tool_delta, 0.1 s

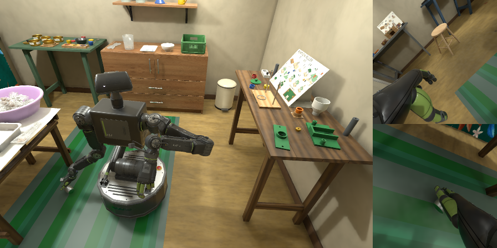R -863 1410 965, 26 92 -28, -91 33 24, 29, tips 56 104 74, 27 143 97, 4 153 101, -18 145 97, -40 123 85. L -166 805 578, 1 100 0, 22 0 98, 79, tips 15 1 124, 24 -94 125, 7 -94 125, -10 -40 66, -22 -39 59. Base. Camera 1476, 2 60 80, 100 -3 0

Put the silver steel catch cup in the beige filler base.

R500500500500500500499t500500500i500500500m500500500r500501500l500500500 L500500500500500500501t500500500i500500500m499500500r500500499l500500500 B501503500
